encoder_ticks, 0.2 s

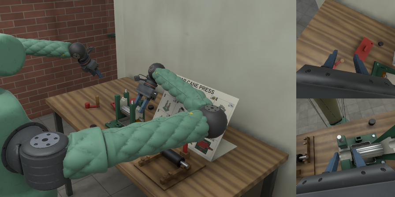R joints 89 33 -87 94 -56 100 -100, 713 -52 138, -57 15 -81, 25 97 0, 42. L joints 117 61 -114 115 -107 63 56, 812 331 205, 57 -3 -82, -5 -100 0, 50. Torso joints 568. Base. Camera -270 -845 784, 73 54 -42, 60 -80 0
3064,2420,1056,3114,1416,3186,905,42,3382,2738,753,3354,828,2763,2687,50,568,0,0,2048

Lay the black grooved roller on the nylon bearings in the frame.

3070,2418,1061,3105,1421,3196,903,42,3382,2738,753,3353,828,2763,2687,50,568,0,0,2048
